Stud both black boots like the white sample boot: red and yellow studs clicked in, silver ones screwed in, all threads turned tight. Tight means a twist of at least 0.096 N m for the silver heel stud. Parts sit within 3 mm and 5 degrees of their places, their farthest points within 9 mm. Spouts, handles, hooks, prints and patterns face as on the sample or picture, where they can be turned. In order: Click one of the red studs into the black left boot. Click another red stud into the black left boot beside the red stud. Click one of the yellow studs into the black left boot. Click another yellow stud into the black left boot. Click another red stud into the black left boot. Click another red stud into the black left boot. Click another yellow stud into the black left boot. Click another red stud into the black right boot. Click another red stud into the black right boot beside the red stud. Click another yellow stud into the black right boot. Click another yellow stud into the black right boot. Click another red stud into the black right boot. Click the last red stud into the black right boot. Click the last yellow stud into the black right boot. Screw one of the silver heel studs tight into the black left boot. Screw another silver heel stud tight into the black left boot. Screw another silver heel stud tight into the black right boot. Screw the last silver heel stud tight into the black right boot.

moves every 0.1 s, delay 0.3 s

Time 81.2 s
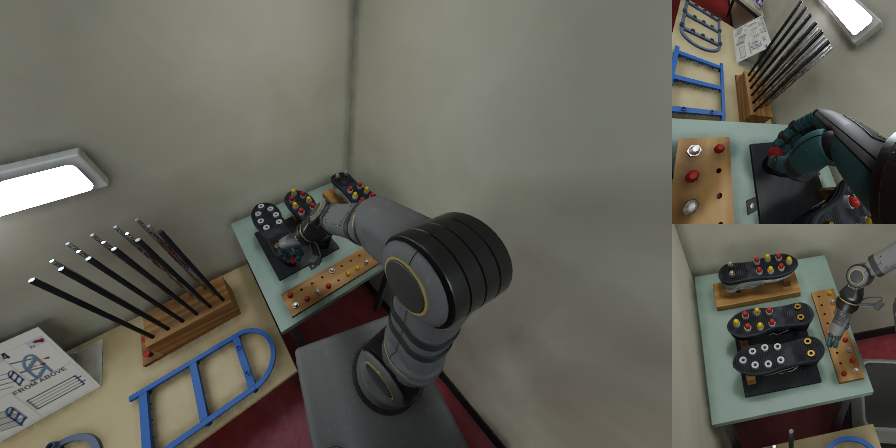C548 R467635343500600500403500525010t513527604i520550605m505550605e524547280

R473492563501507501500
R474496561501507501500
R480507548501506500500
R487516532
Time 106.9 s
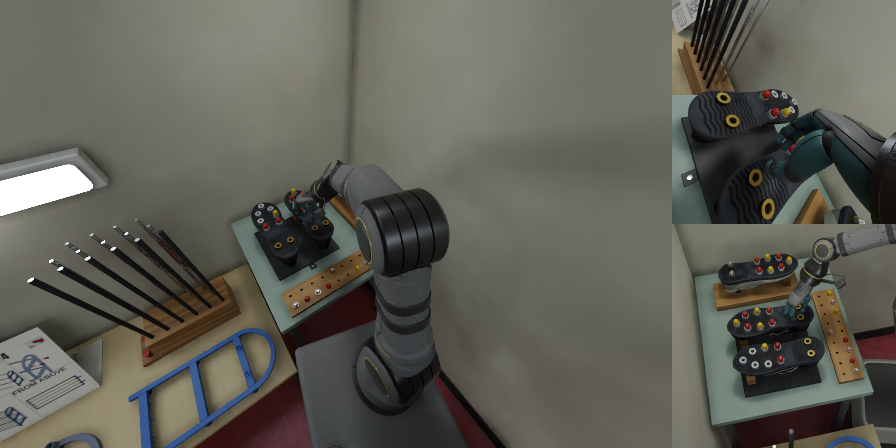C548 R482630369500600500414499551025t512520604i520558605m506558605e522549288

R553528474500507500500
R549534476500506499500
R545540478499506499500
R536548483499506499500
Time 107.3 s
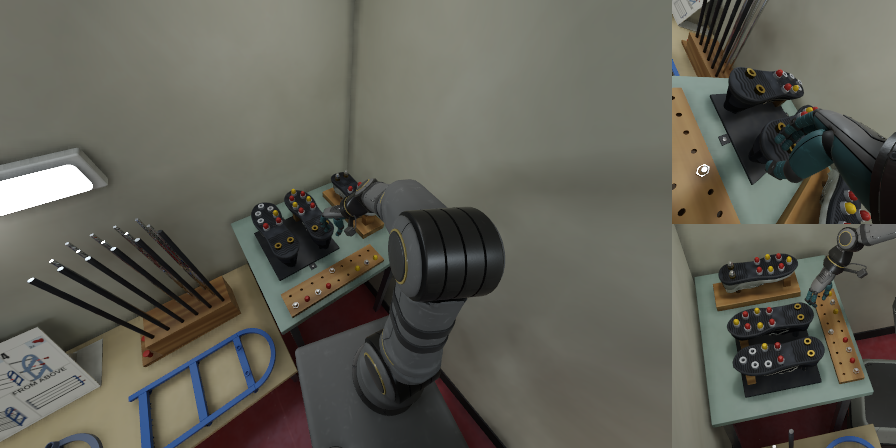C548 R500635360499600500418499557025t512520604i520558605m506558605e527547282

R527552488499506500500
R516549493500505499500
R508540497
R502525499
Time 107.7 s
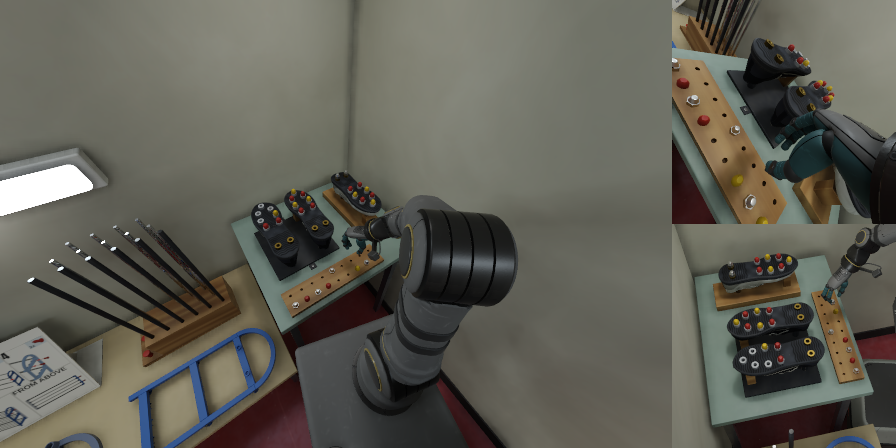C548 R516650352499600500423500564025t512520604i520558605m506558605e528548286

hold
R500503500500500500500
hold
hold
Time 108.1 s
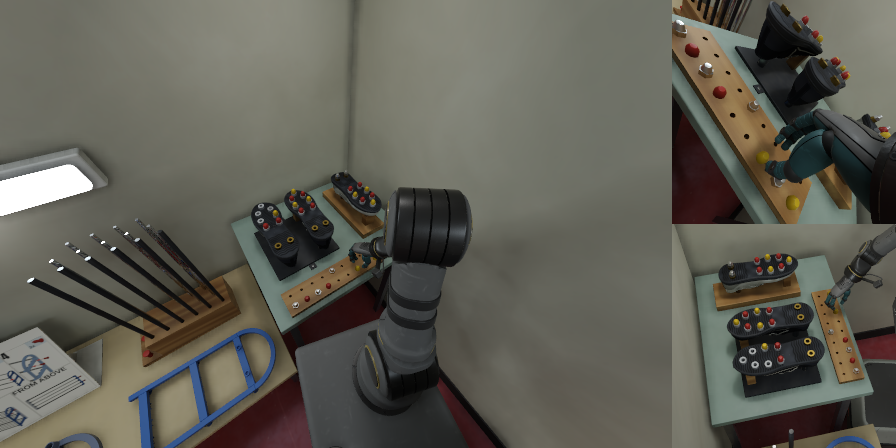C548 R520663350500600500425500566025t512520604i520558605m506558605e526551296

hold
hold
R499499501
hold
R499500501
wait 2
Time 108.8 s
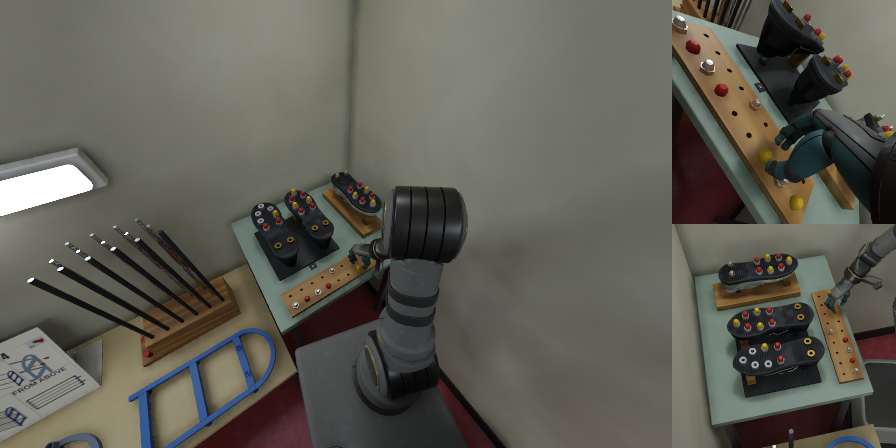C548 R519663351500600500425500567025t512520604i520558605m506558605e526551296

hold
R500506500
R500513500e494506515
R500518501e493509520
R500517501t500502500i500498500m500498500
R500512501t500505500i500496500m500495500
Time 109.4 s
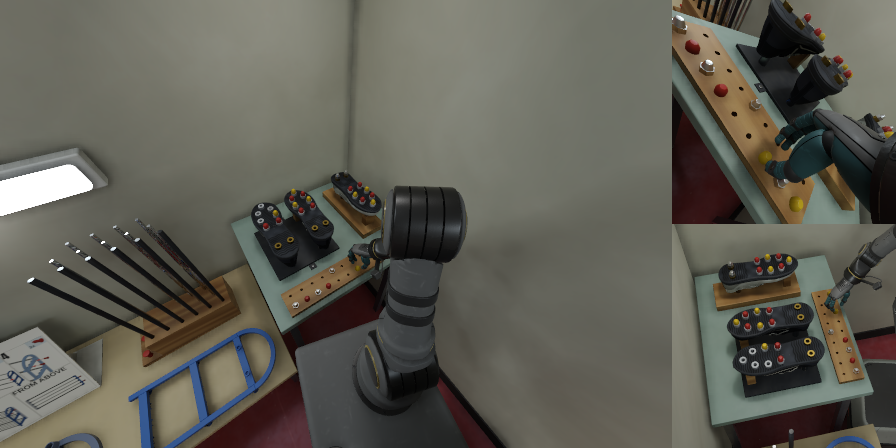C548 R519665351500600500425500567025t512520604i520558605m506558605e526552298

hold
Rt500504500i500496500m500495500
Rt500504500i500496500m500495500
Ri500496500m500495500
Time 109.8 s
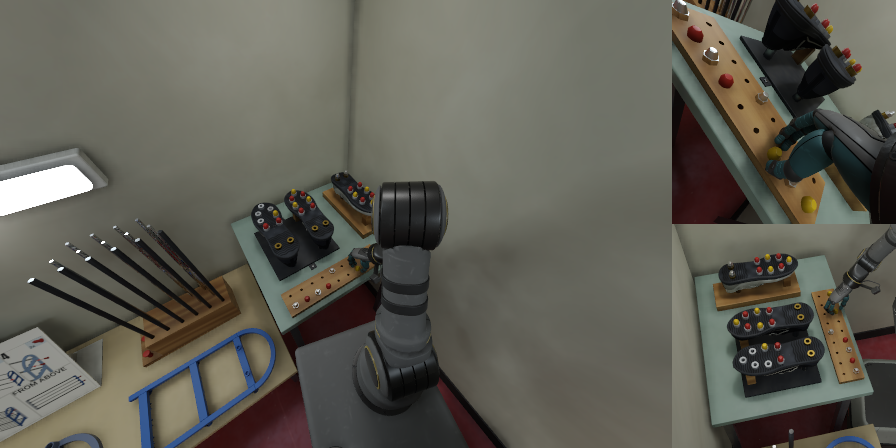C548 R519670351500600500425500567020t513523604i520556605m506555605e524554303

Rt500504500i500496500m500499500
Rt500499500i500495500m500501500
Rt500503499i499499500m500497499
R500500500t501508498i499498499m499494498
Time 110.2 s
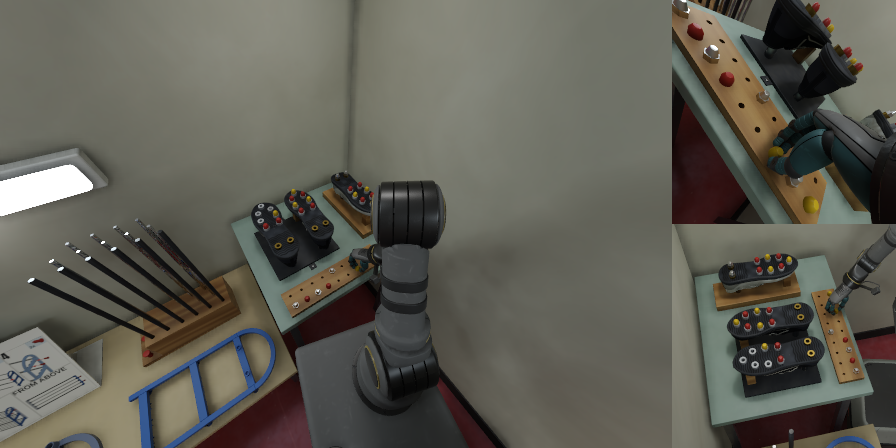C548 R519670351500600500425500567013t513526605i520552605m506551606e524554303

Rt501510498
Rt501510497i499496498
R500498500m500495498
R500490501
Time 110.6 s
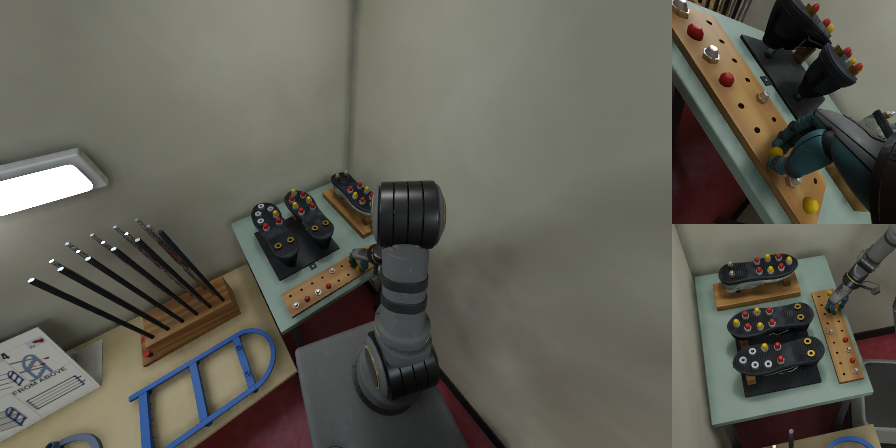C548 R519670351500600500425500567011t513527604i520551605m505550605e524554303

R500479501t500508498
R497463501500498500500
R493451502500495500500
R485444506500493500500
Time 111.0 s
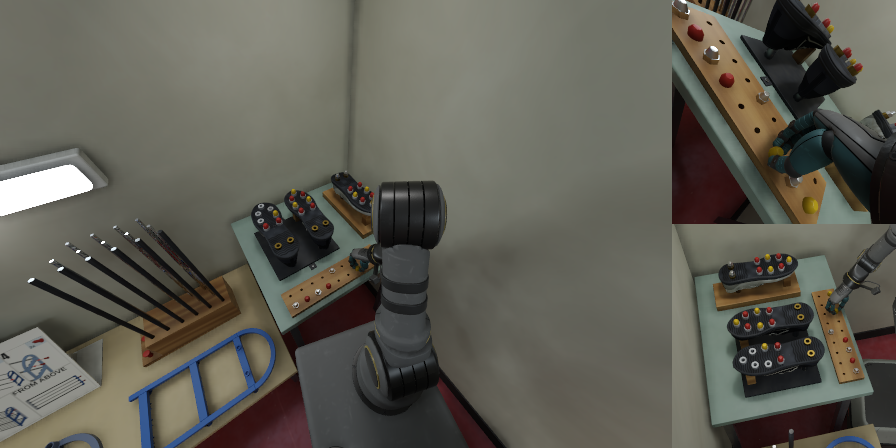C548 R519669351500600500425500567011t513527604i520551605m505550605e525553300

R475444509500493500500
R464450513499493500500t500511497m500494498
R455457516499493500500t500509497m500495498
R448464519499492500500
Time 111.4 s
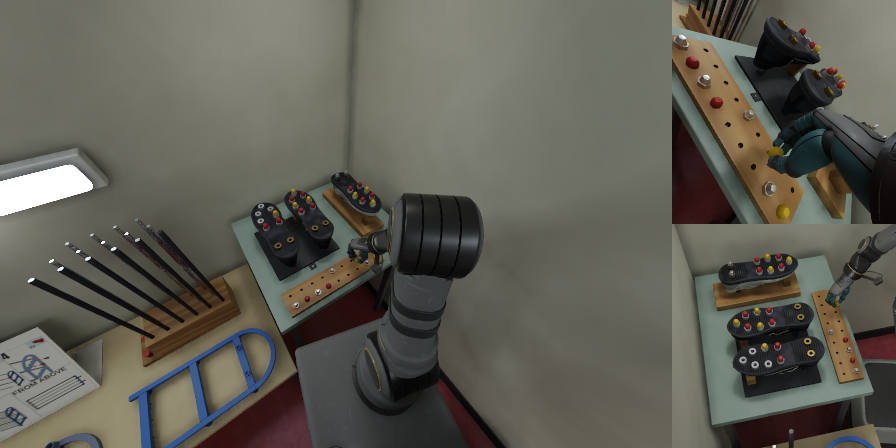C548 R516652352500600500422500562011t513527605i520550605m505550605e528548284

R444469520500492501500
R441474520500492501500
R440479520500493501500
R439485521500493500500t500510497m499494498
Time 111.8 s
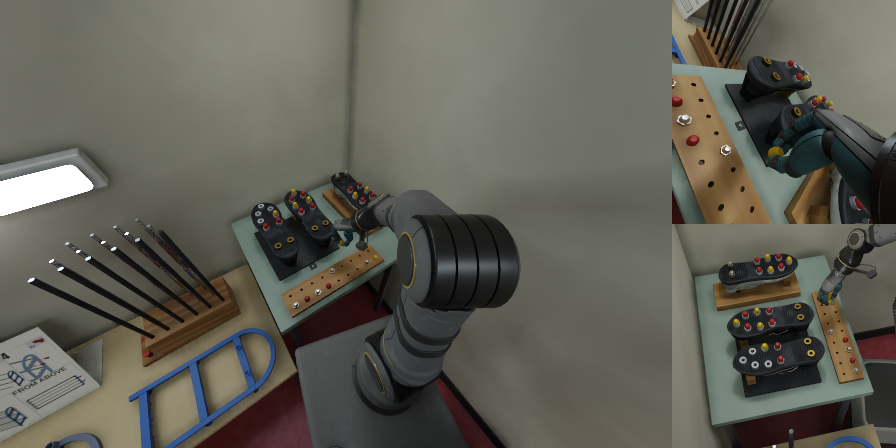C548 R500637357501600500416501555011t513527604i520550605m506550606e527547281

R438490521500492500500t500512497i499495499
R437494522501492501500t500512496m500493497
R437497522501492501500
R437499522501493501500m500493497
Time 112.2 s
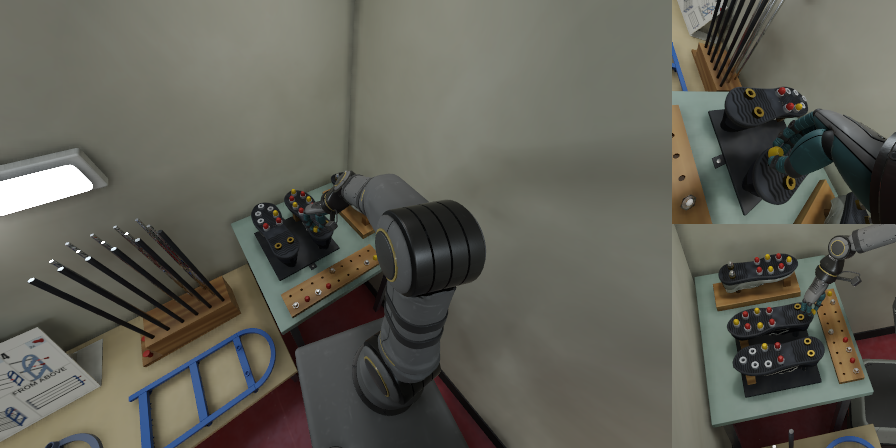C548 R479630364501600499412501547010t512527604i520550605m505550606e520549288

R437500522500493501500
R438501521500493501500
R442503521500493501500
R455511516501494501500
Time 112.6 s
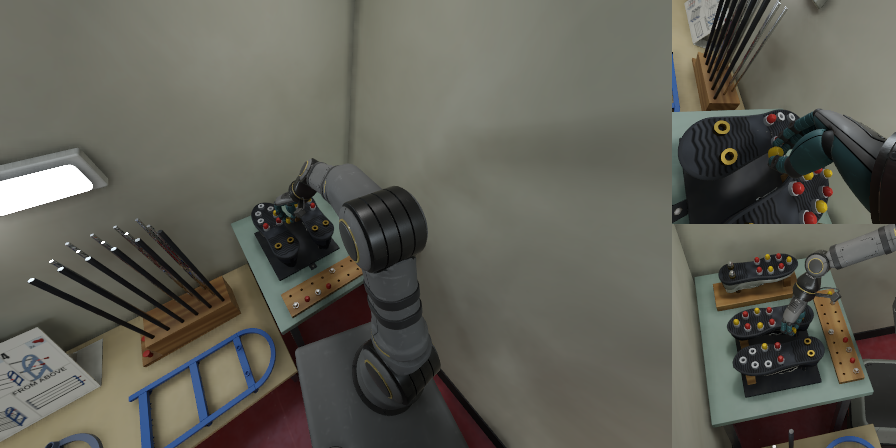C548 R457629371501600500408501538010t512527604i520550605m506550606e510555299

R471517511
R487515506e488513508
R496508503
R500502501
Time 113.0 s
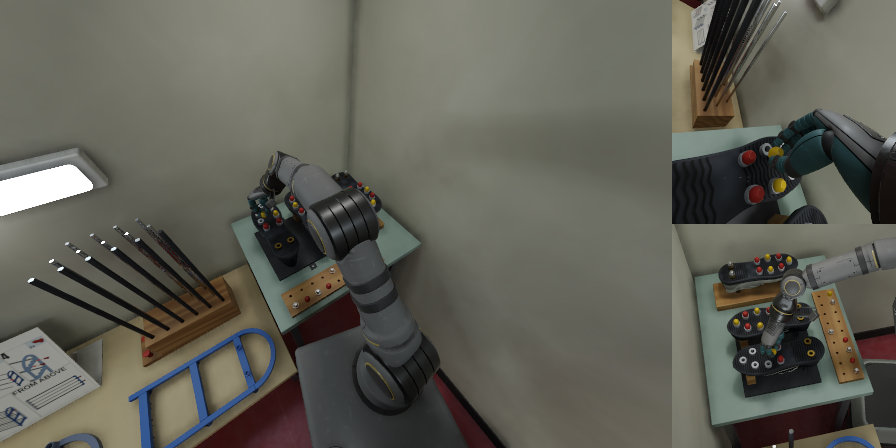C548 R438631377500600499405501531010t512527604i520550605m505550606e501565307

R501500500500500500500
hold
hold
R502505501
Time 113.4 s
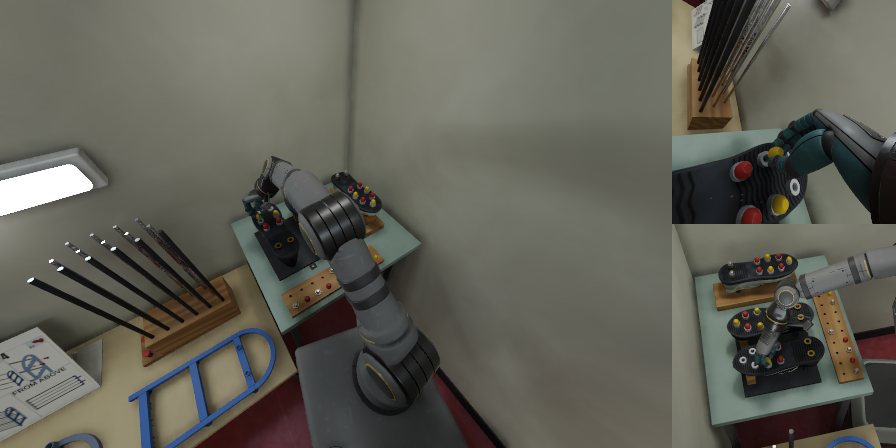C548 R435634378500600500405500530010t512527604i520550605m505550606e499566308

R502509501
R502511501
R501509501
R501506500
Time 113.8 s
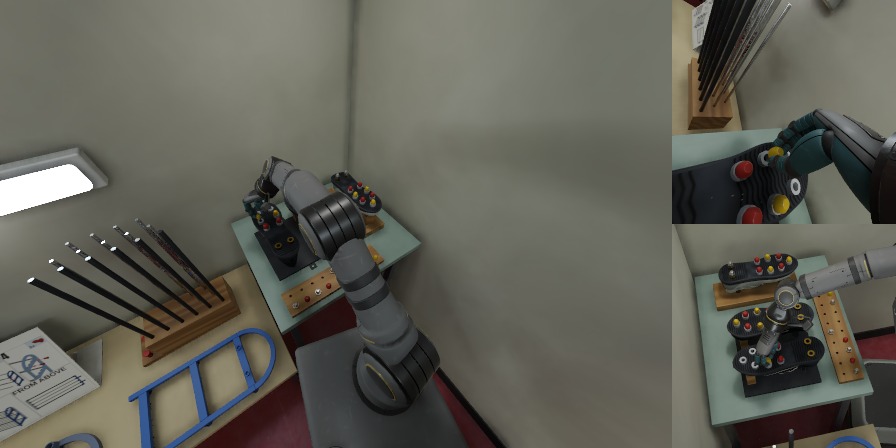C548 R436635378500600500405500530010t512527604i520550605m505550606e499567308

hold
hold
hold
Rt500509498i500496499m500495498
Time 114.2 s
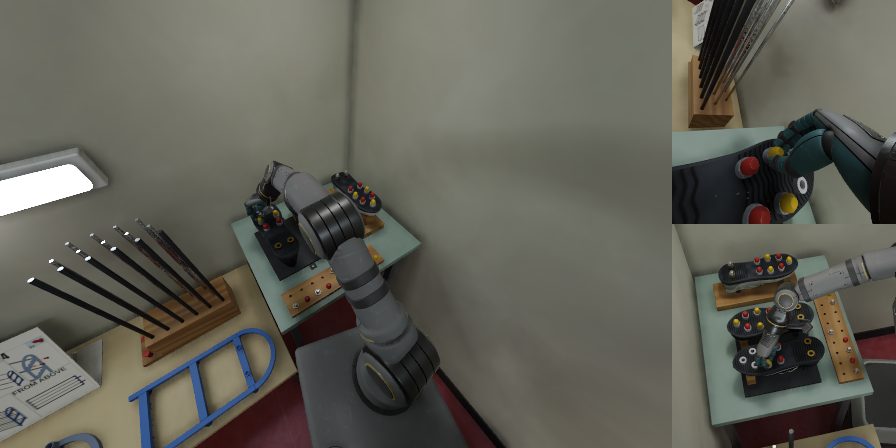C548 R436638378500600500405500530010t512528604i520550605m505550606e499567309

R501500501500499500500t500503499i500499499m500498499
Rt500499500i500501500m500501500
R501500501500500500500t500499500i500502500m500501500
R500497500t500498500i500502500m500502500
R500494500t500498500i500503500m500502500
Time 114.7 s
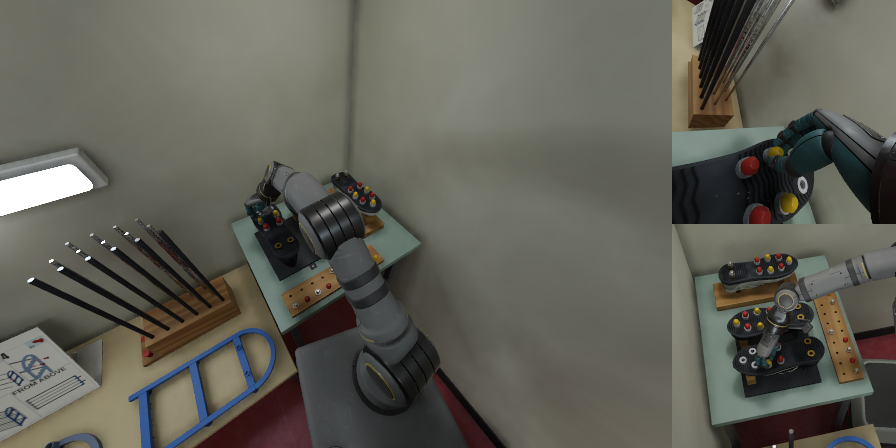C548 R436638379500600500405500530011t512527604i520551605m505550606e499567309

R500490500t500496500i499504500m500504500
R500489500t500503500i500497500m500496499
Rt500505500i500495500m500494499
R501497500
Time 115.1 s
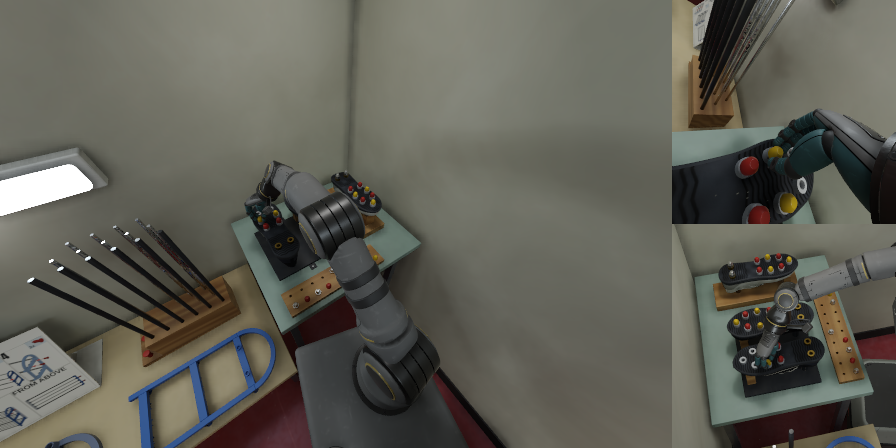C548 R436637378500600500405500530016t512524604i520554605m505553606e499567308

R501501500t500505500i500495500m500495500
Rt500504500i500495500m500496500
R501502500t500504500i500495500m500496500
R501502500t500505500i500494500m500501500
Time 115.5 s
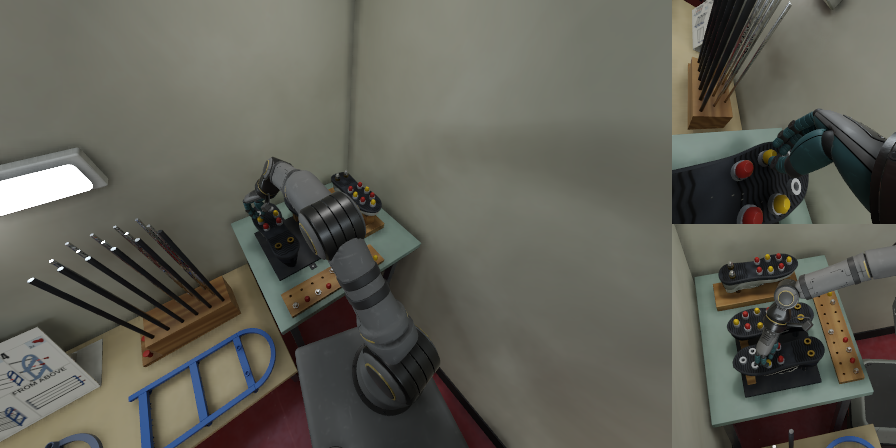C548 R436635378500600500405500530008t512528604i520550605m505548605e499566308

R501506500t500502500i500496500m500499500
R501509500t501507497i499497498m500496498
R501512500
R501515500
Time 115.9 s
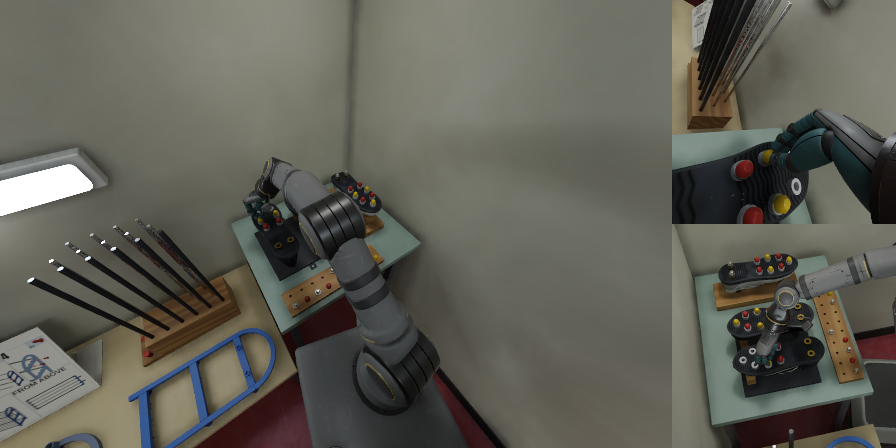C548 R436635378500600500405500530001t512532605i520544606m506547605e499567308

R501516500t501506498
R501517500
hold
hold
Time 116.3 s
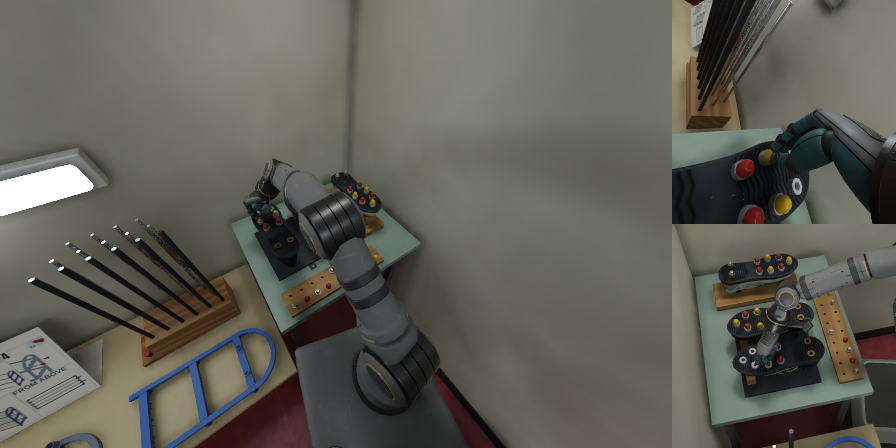C548 R435636379499600501405499530001t512532604i520544605m506548605e499567309

R501507500
R502497499t501502499i500502500m499498499
R503487497498499499500t500495501i501508501m500505500
R507479491t500496501i500506501m500502500
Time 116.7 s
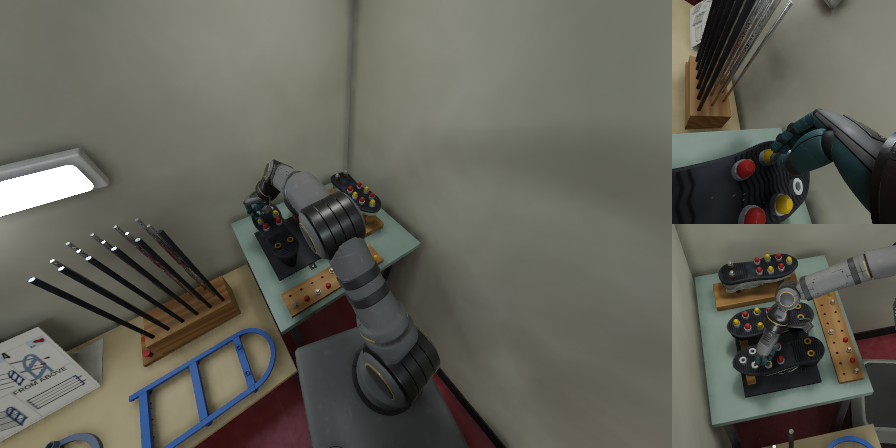C548 R435636379499600501405499530002t512532604i520544605m506548605e499567309

R517478478499497500500t500491501i500510500m500508500
R528484464499495500500t500491500i500508500m500508500
R536492454499493500500
R539497450499492500500
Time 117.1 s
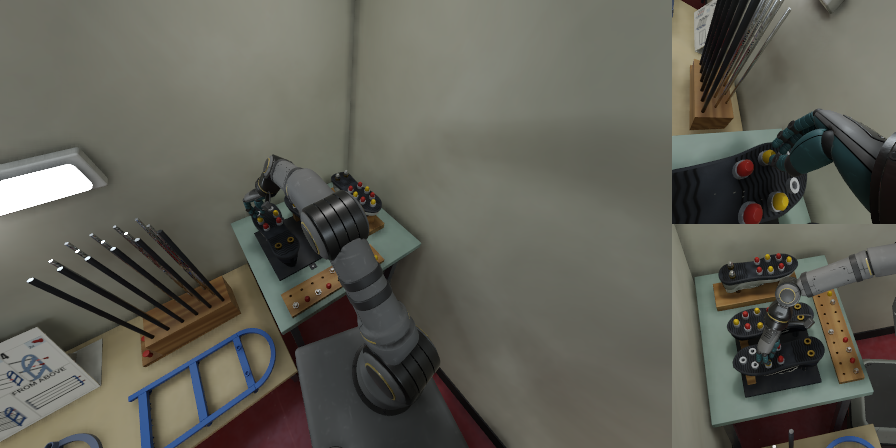C548 R438631376500600500404500529011t512528605i520551605m506551605e501563305

R540502448498492500500
R540506448498492500500
R539512449498493500500
R538518450498493500500
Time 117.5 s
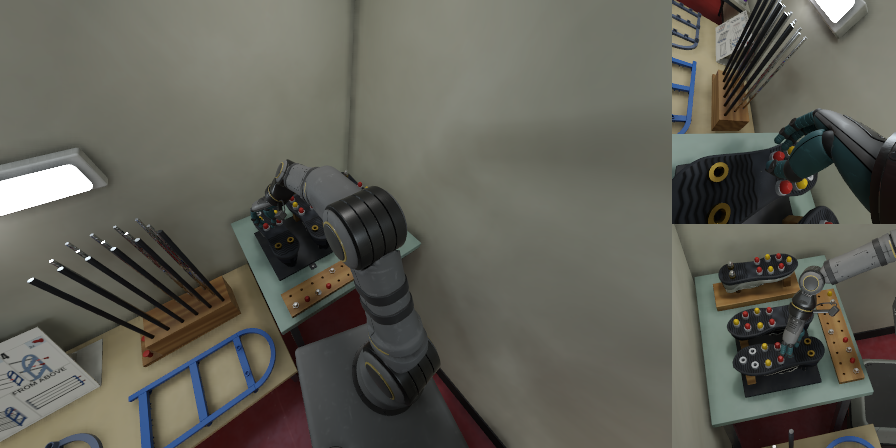C548 R450629359500600499402500521025t512521604i520558605m506558605e512553294

R536525452498493500500
R535532455498492500500
R533538459498492500500
R530543462498493499500
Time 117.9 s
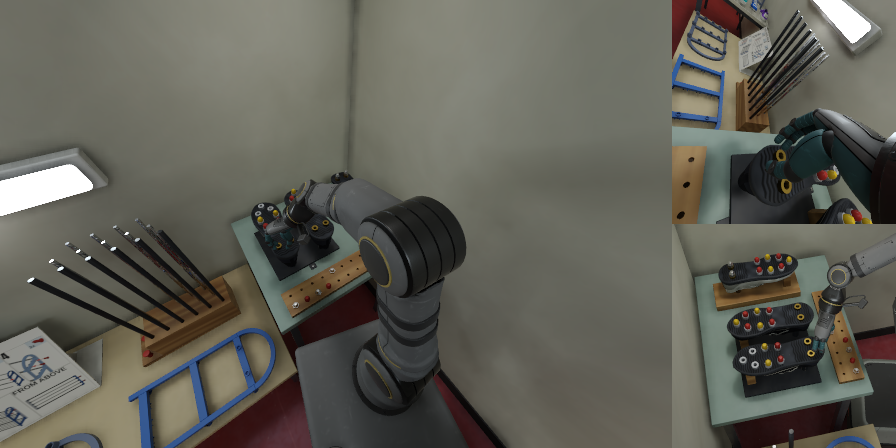C548 R463635342499600497401499512025t512520604i520558605m506558605e522548283

R526547467498493499500
R521549473498493499500
R514546483499494500500
R507539491
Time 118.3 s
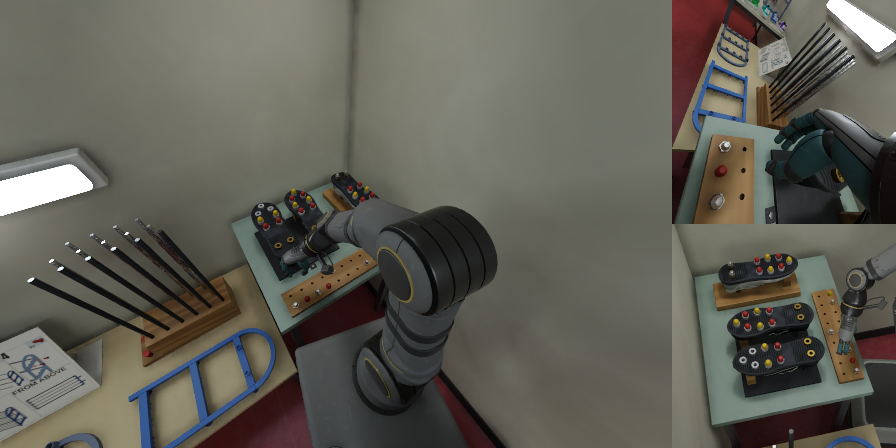C548 R473647329499600496400500505025t512520604i520558605m506558605e524547281

R503525497500498500500
hold
hold
hold
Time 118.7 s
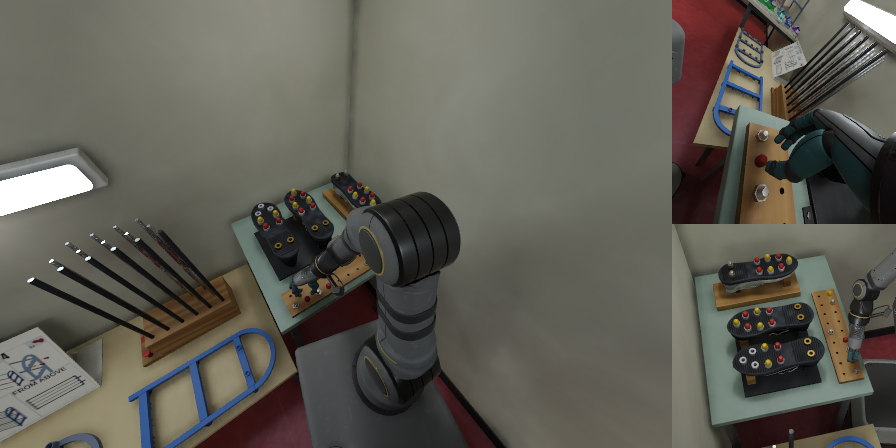C548 R478663323500600495400500498025t512520604i520558605m506558605e519550290

R500506501e493503505
R500512501
R500517501
R501517501t500502500i500497500m500497500
R501511501t500505500i500495500m500495500
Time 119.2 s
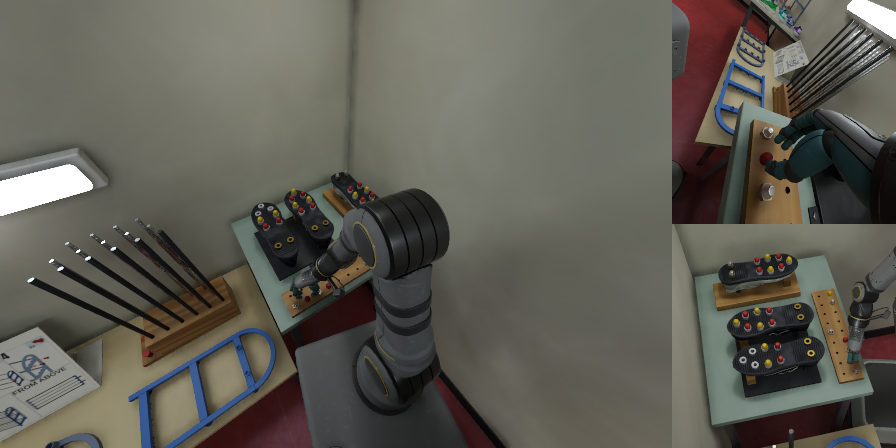C548 R478665323500600495400500498025t512520604i520558605m506558605e517551293

Ri500494500
R500501501t500504500i500494500m500495500
Rt500503500i500494500m500495500
Rt500503500m500495500
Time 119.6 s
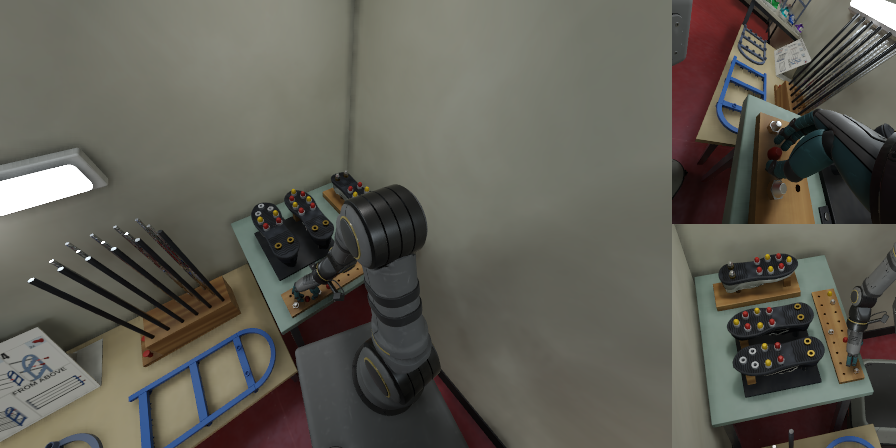C548 R478670323500600494400500498021t512522604i520556605m506556605e514553296

Rt500499500i499500499m500495500
Rt500503499i499496499m500499499
Rt501509497i499494498m499497498
Rm499498498
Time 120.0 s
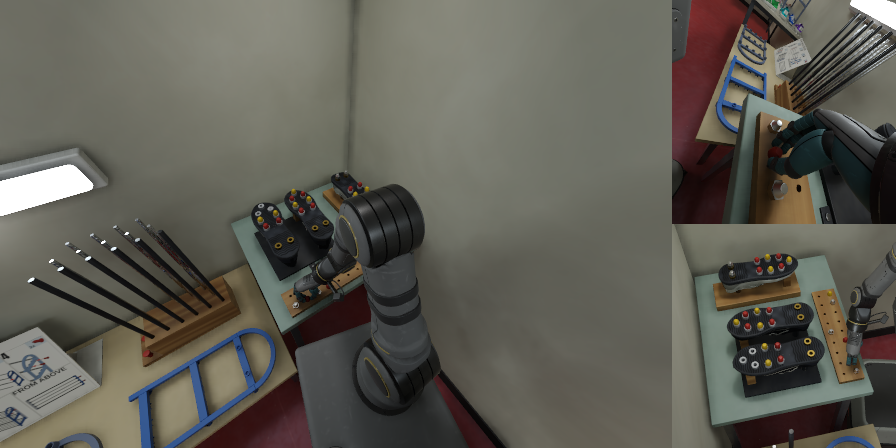C548 R478670323500600495400500498013t513525605i521550606m506550606e514553297

hold
Rm500497498
R500498500t501508498
R500489500
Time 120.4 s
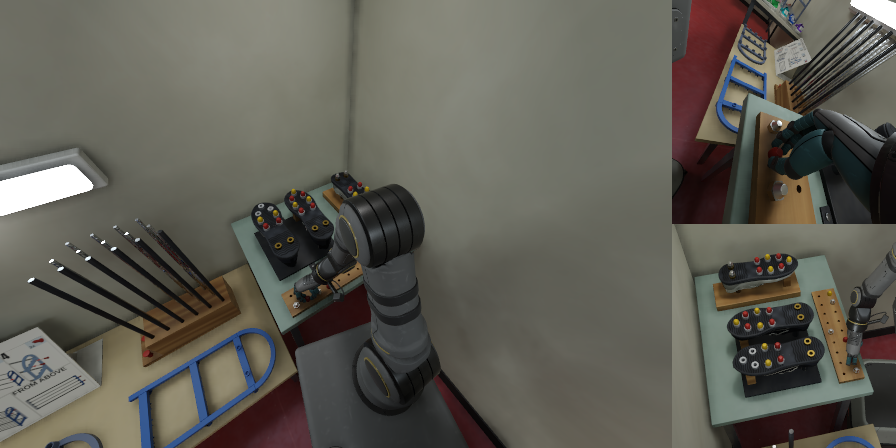C548 R478670323500600495400500498011t512526604i521549606m505550605e514553297

R500478501t501509498i498494498
R499461503
R497449507500501500500m500496499
R493442516500503500500t502510497
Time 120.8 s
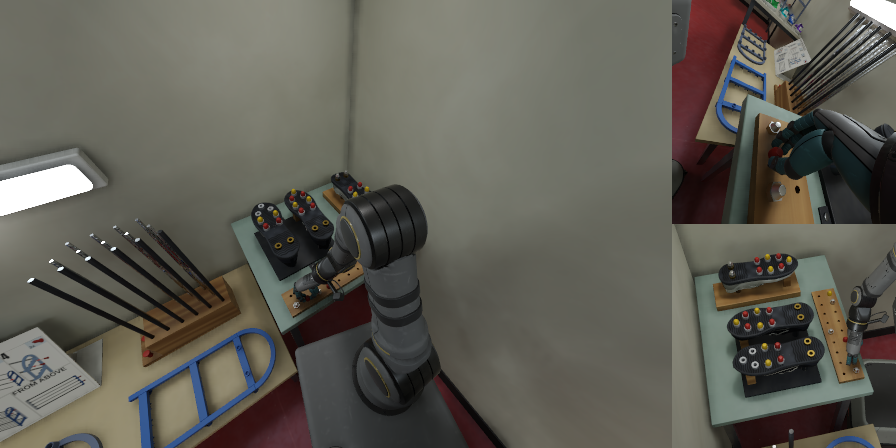C548 R478668323500600495400500498011t512526604i521549606m505550604e515553296

R488442526499504500500t502511497i499493498
R482448537499505500500m500495498
R477455545499506500500
R474463551500507500500
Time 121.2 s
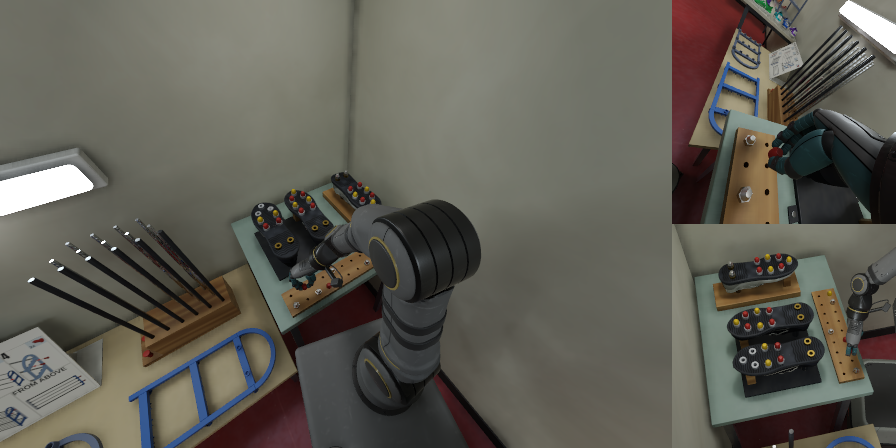C548 R475649328500600495400500500011t512527604i520549606m505550605e523547282

R472469554500507500500
R471476557500508500500
R470481559500509500500
R470488561500510501500
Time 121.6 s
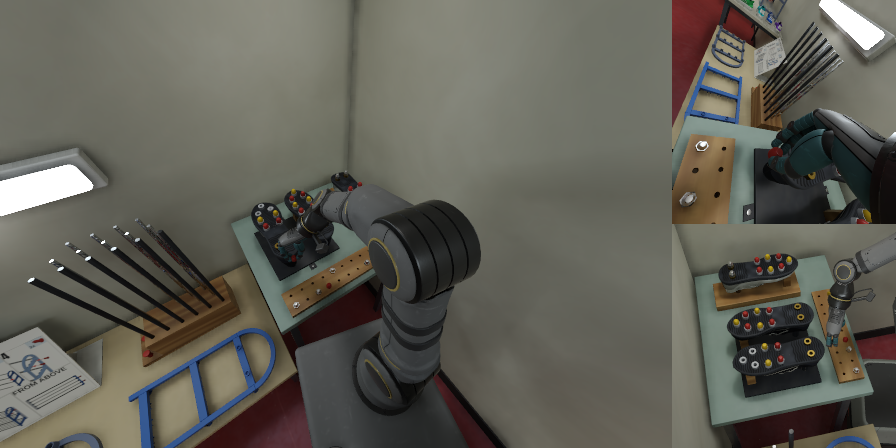C548 R467634344500600494400500508010t512527604i521549606m506550605e520549286

R469493561501511501500
R469498562501512501500
R469500562501512501500
R469501561501512501500e471540538
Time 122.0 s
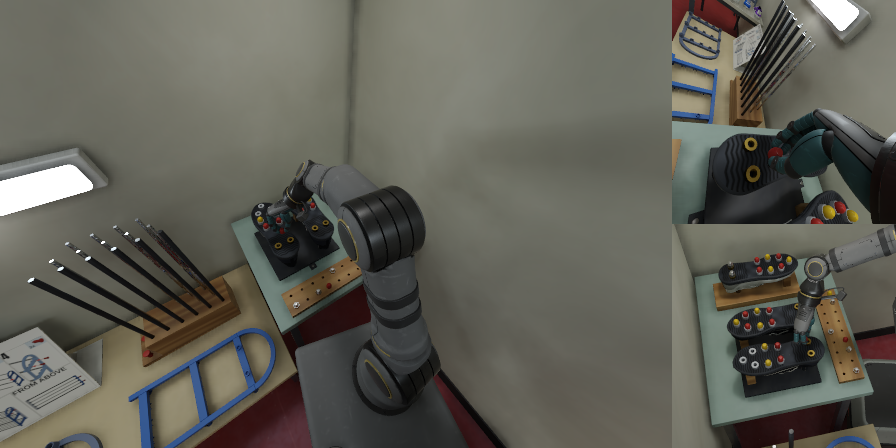C548 R456629365500600494402501519010t512527604i521549606m506550605e512555298

R471503558501512501500
R477511545501510501500
R485518530501507501500
R494516516501504501500
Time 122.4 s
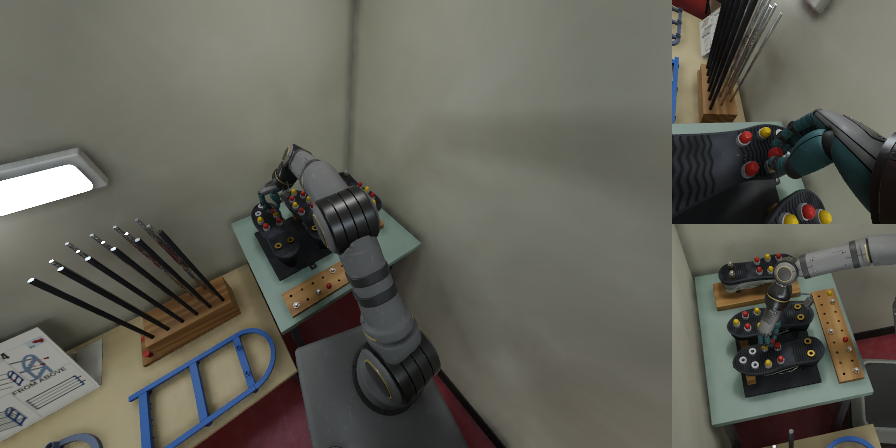C548 R445629385499600494405501532010t512527604i521549606m506550605e502568312

hold
R500502502
hold
hold
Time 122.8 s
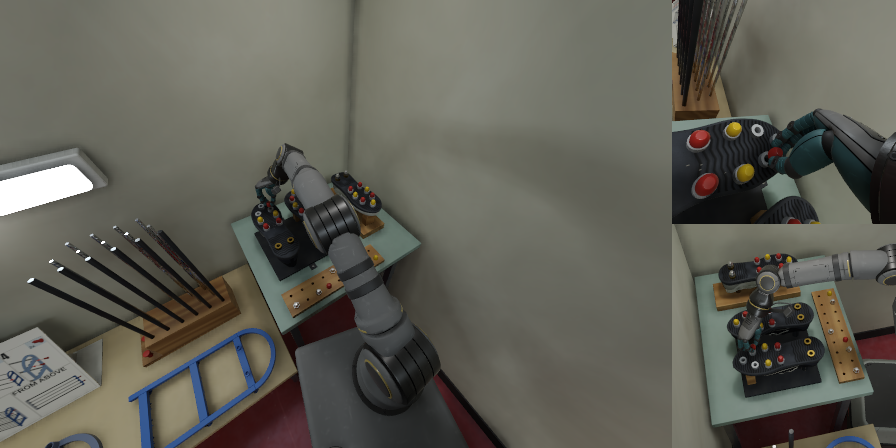C548 R441634393498600495408500538010t512527604i521549606m506550605e499576317

R501504501
R501508501
R501511501
R500510500
Rt503512496i498493497
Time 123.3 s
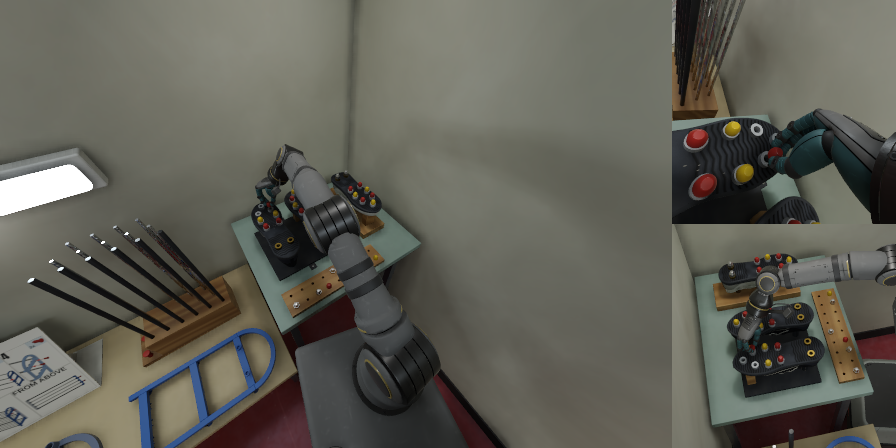C548 R441635394498600495408500538010t512527604i521549606m506550605e499577318

hold
hold
hold
hold
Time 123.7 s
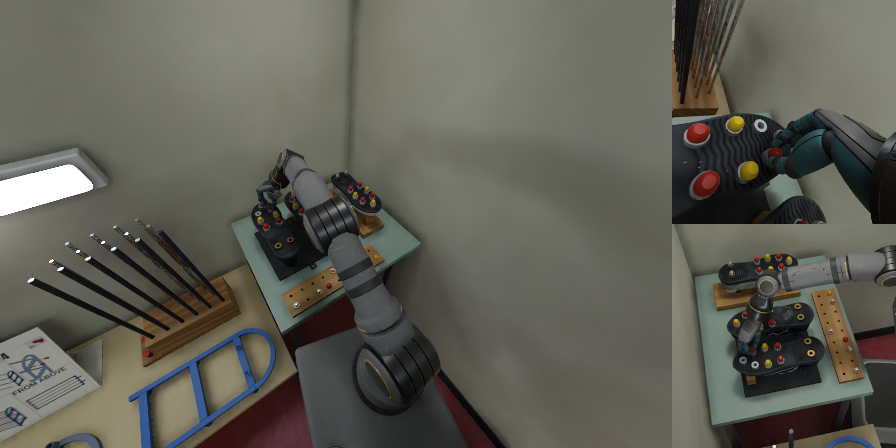C548 R441638394498600495408500538010t513527604i521549606m506550605e498577318

R501500500
R502500500
hold
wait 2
Rt501506499i499496499m500498499
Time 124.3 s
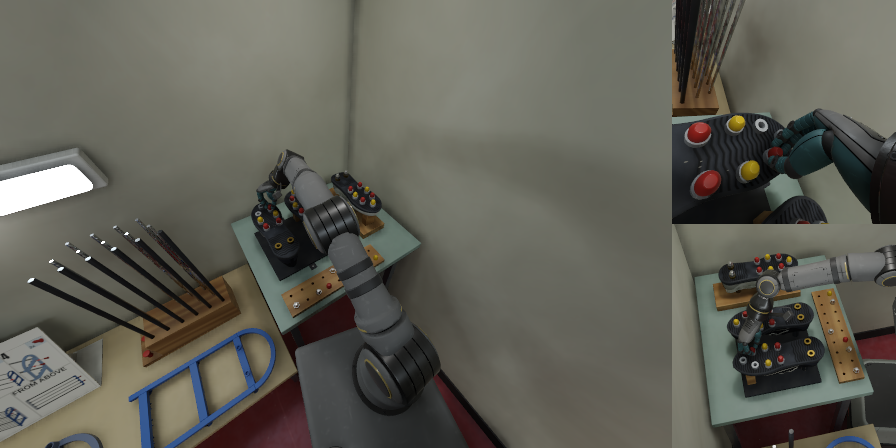C548 R441638394498600495408500538010t513527604i521549605m506550605e499577318

Rt499500500i500499500m500499500
Rt500499500i500501500m500501500
Rt500498500i500502500m500502500
R501497500501500499500t500498500i500502500m500503500
R501494499t500497500i500503500m500503500
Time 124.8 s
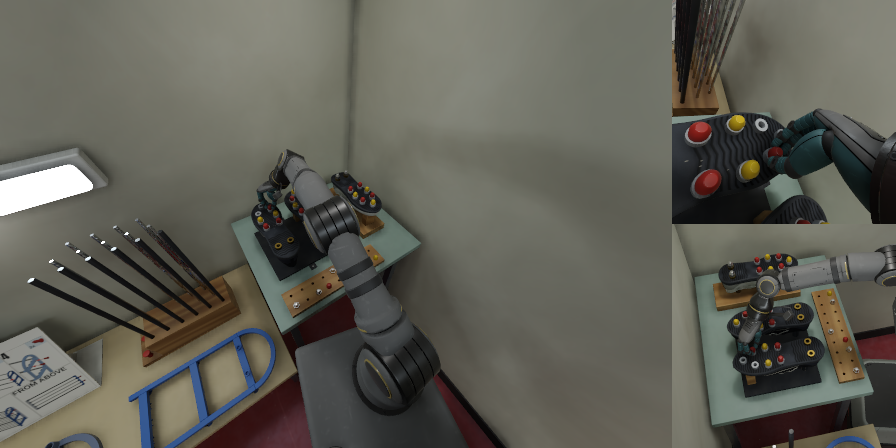C548 R441638394498600495408500538012t513526604i521550606m506551605e499577318

R501490499503500499500i500503500m500503500
R500489499503500499500t500503500i499495499m500497500
R500493500503500499500t500505500m500495500
R500497500502500499500i499494500
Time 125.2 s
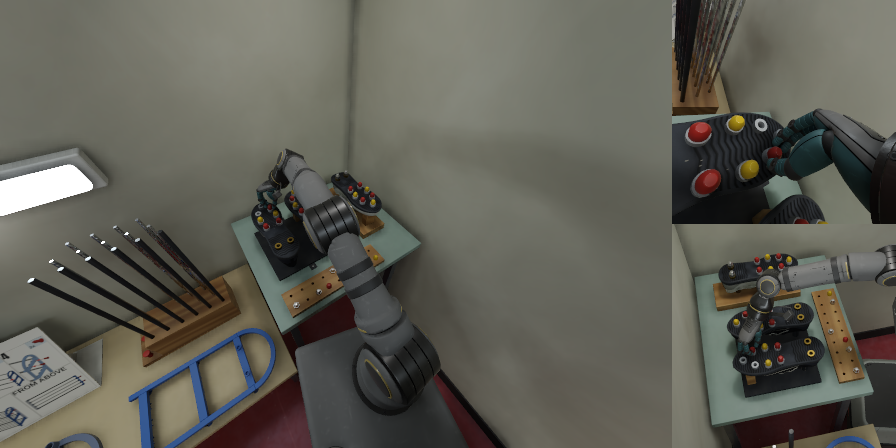C548 R441637393499600496408500538018t513523604i521554606m506554605e498576317

R501500500t500504500i500495500m500495500
R501501500t500504500i500495500m500495500
R501502500t500504500i500494500m500495500
R501503500t500504500m500499500
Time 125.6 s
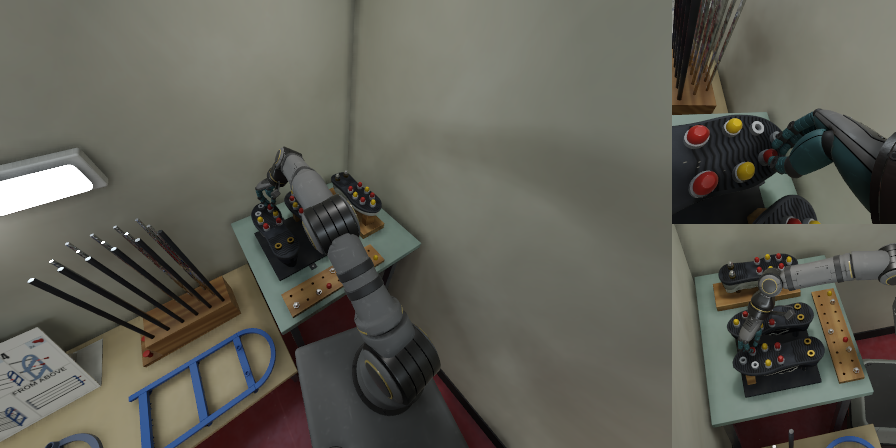C548 R441635393500600499408500538009t513527604i520548605m506550605e498575316

R501505500t500504500
R501509499
R501512499t501506498i498495498m499495498
R501515500
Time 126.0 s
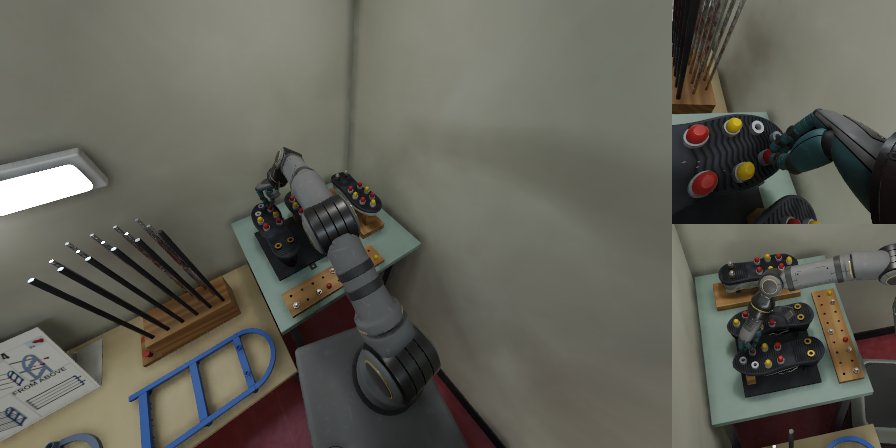C548 R441635394500600500408500538001t513532605i521543606m506547606e498575316

R501517500499500499500
R502518500
hold
hold
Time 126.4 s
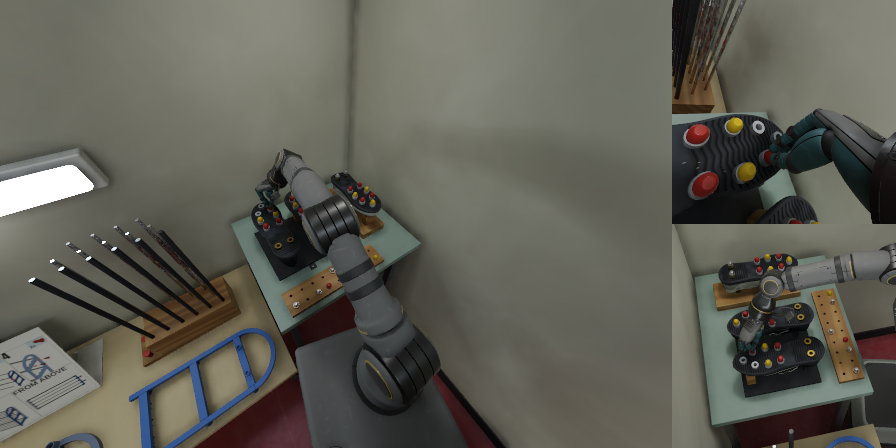C548 R440636394499600501408498539000t512532604i520542605m505547605e498575317

hold
R503508500t501505498i499498499m500497499
R503498500t501499499i500505500m500502500
R505488497t501492500i502514501m501508500
R508479493499499499500t501497501i500506500m500502500
R518478480500498500500t500493501i500509500m500506501
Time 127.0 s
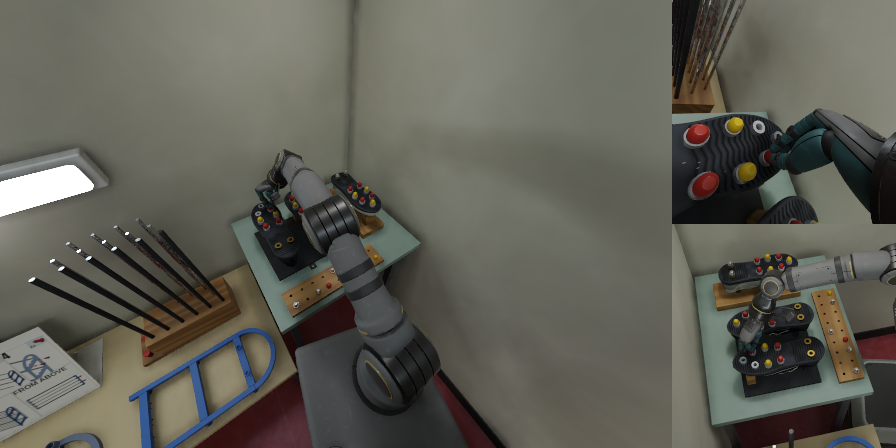C548 R441636394499600500408499538001t512532604i520543605m505548605e498575316

R529484468500496500500t500493500i499507499m500506500
R539493457500495500500
R543497453500495500500t500496500i500504500e527462463
R544500452500495500500e528467462
